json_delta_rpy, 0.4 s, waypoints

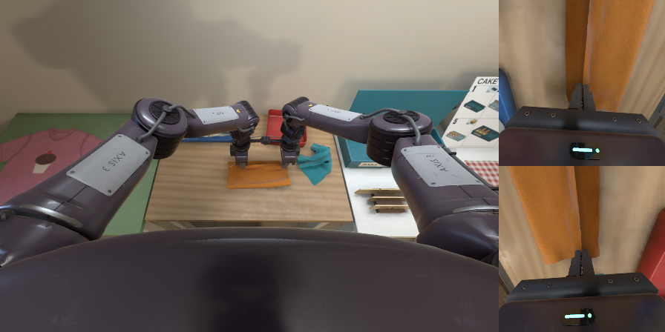R 512 -150 24, -14 0 -99, 99 1 -14, 2. L 512 29 25, -14 0 -99, -99 0 14, 2. Base. Head 0 62. Camera 122 -1 756, 47 0 -88, 0 -100 0

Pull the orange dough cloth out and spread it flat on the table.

{"right": {"position": {"x": 0.3, "y": -0.5, "z": -0.8}, "rotation": {"roll": -0.1, "pitch": 0.0, "yaw": 0.0}, "grip": 0.16}, "left": {"position": {"x": 0.2, "y": 0.2, "z": 0.2}, "rotation": {"roll": 0.2, "pitch": -0.2, "yaw": 0.1}, "grip": 0.16}, "base": {"forward": 0.0, "left": 0.3, "turn_left": 0.0}, "head": {"pan": 0.0, "tilt": -0.1}}
